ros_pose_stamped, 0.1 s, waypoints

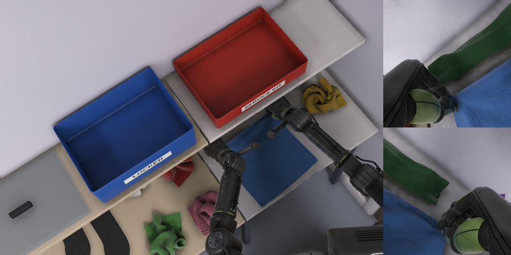R 654 -222 27, 14 0 -99, 99 -2 14, 0, tips 15 51 120, 22 56 125, 4 51 123, -12 50 121, -28 52 110. L 654 22 25, 13 0 -99, -99 0 -13, 0, tips 16 -42 125, 16 -54 126, 4 -47 125, -12 -47 122, -27 -49 110. Base. Camera 50 321 1932, 36 -13 -92, -55 -83 -10
right_pose: {position: {x: 0.6540, y: -0.2223, z: 0.0270}, orientation: {x: 0.712, y: 0.699, z: 0.049, w: 0.050}}
right_gripper: {position: 0.0000}
right_thumb: {thumb_x: 0.0147, thumb_y: 0.0510, thumb_z: 0.1200}
right_index: {index_x: 0.0221, index_y: 0.0558, index_z: 0.1254}
right_middle: {middle_x: 0.0040, middle_y: 0.0514, middle_z: 0.1232}
right_ring: {ring_x: -0.0123, ring_y: 0.0501, ring_z: 0.1214}
right_little: {little_x: -0.0278, little_y: 0.0520, little_z: 0.1095}
left_pose: {position: {x: 0.6543, y: 0.0220, z: 0.0252}, orientation: {x: -0.705, y: 0.706, z: -0.046, w: 0.049}}
left_gripper: {position: 0.0000}
left_thumb: {thumb_x: 0.0165, thumb_y: -0.0423, thumb_z: 0.1253}
left_index: {index_x: 0.0165, index_y: -0.0542, index_z: 0.1261}
left_middle: {middle_x: 0.0042, middle_y: -0.0467, middle_z: 0.1250}
left_ring: {ring_x: -0.0123, ring_y: -0.0469, ring_z: 0.1216}
left_little: {little_x: -0.0271, little_y: -0.0493, little_z: 0.1096}
base: {forward: 0.0000, left: 0.0000, turn_left: 0.000}

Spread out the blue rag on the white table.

right_pose: {position: {x: 0.6531, y: -0.2219, z: 0.0267}, orientation: {x: 0.712, y: 0.699, z: 0.047, w: 0.051}}
right_gripper: {position: 0.0023}
right_thumb: {thumb_x: 0.0157, thumb_y: 0.0340, thumb_z: 0.1240}
right_index: {index_x: 0.0220, index_y: 0.0619, index_z: 0.1254}
right_middle: {middle_x: 0.0039, middle_y: 0.0626, middle_z: 0.1252}
right_ring: {ring_x: -0.0123, ring_y: 0.0612, ring_z: 0.1214}
right_little: {little_x: -0.0278, little_y: 0.0621, little_z: 0.1095}
left_pose: {position: {x: 0.6531, y: 0.0218, z: 0.0248}, orientation: {x: -0.705, y: 0.706, z: -0.048, w: 0.050}}
left_thumb: {thumb_x: 0.0157, thumb_y: -0.0344, thumb_z: 0.1242}
left_index: {index_x: 0.0210, index_y: -0.0604, index_z: 0.1252}
left_middle: {middle_x: 0.0040, middle_y: -0.0606, middle_z: 0.1259}
left_ring: {ring_x: -0.0123, ring_y: -0.0622, ring_z: 0.1226}
left_little: {little_x: -0.0292, little_y: -0.0644, little_z: 0.1105}
base: {forward: 0.0003, left: 0.0000, turn_left: 0.000}
